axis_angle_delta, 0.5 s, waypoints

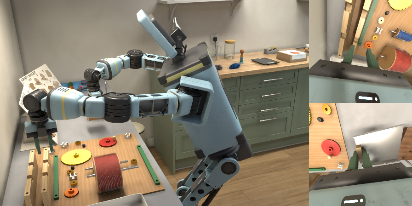R 581 -98 963, 0 0 -100, 54 -84 0, 14. L 619 458 1028, 0 0 -100, -87 -49 0, 36. Base. Camera 50 1470 1620, 11 -93 -36, -99 -11 -4

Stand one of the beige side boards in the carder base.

right position: 0.0 -0.1 0.0; rotation: -0.64 -0.73 0.24 0.1; gripper: 0.0
left position: 0.0 -0.1 0.0; rotation: 0.69 -0.21 -0.70 0.3
base: 1.9 -4.4 -5.7
